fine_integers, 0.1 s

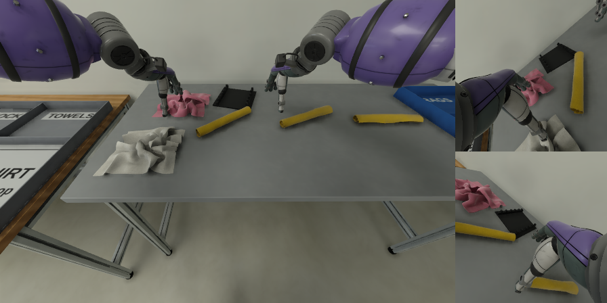R 684 -152 979, 9 2 -100, 98 18 9, 96, tips 15 -12 123, 21 106 124, 4 107 125, -13 107 122. L 662 177 978, 9 -2 -100, -98 18 -9, 96, tips 16 12 123, 21 -106 124, 4 -106 126, -12 -107 121. Base. Head 0 46. Camera 187 1 1238, 70 0 -72, 0 -100 0
68417,-15194,97910,19756,23654,1112,9600,1529,-1224,12302,2100,10630,12399,433,10683,12513,-1277,10738,12163,66206,17663,97806,-19782,23669,-1136,9600,1560,1225,12304,2100,-10631,12399,421,-10619,12554,-1249,-10734,12143,0,0,0,0,8003

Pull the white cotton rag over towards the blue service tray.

68450,-15242,97855,19760,23661,1117,9600,1587,-1217,12308,2104,10627,12412,427,10662,12516,-1276,10717,12169,66253,17593,97791,-19782,23666,-1123,9600,1553,1232,12311,2105,-10628,12411,428,-10598,12558,-1245,-10746,12166,328,2683,15,0,7979
